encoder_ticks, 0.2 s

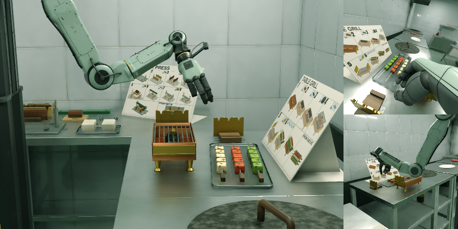R joints -18 20 97 -45 -104 101, 652 22 174, 38 -3 -92, -3 -100 2, 18, tips 19 37 149, 31 74 150, 8 75 150, -13 48 80. Torso joints 836. Base. Camera 422 -1759 529, 5 97 -23, 100 -6 -1
1844,2271,3147,1539,860,3197,18,19,37,149,31,74,150,8,75,150,-13,48,80,836,0,0,2048

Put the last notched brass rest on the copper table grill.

1832,2332,3017,1543,895,3254,19,19,37,149,31,74,150,8,75,150,-13,48,80,836,0,0,2048
